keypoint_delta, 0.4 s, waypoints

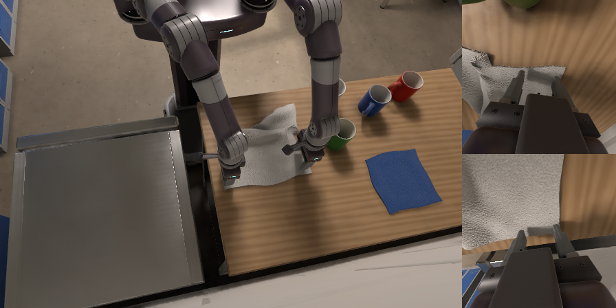R 54 927 325, -1 100 1, 21 1 -98, 57. L 303 926 386, 1 100 0, 20 -1 -98, 58. Camera 987, 7 92 39, 100 -7 0

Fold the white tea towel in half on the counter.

R503504519496499513501500488 L491506513502501488497500513
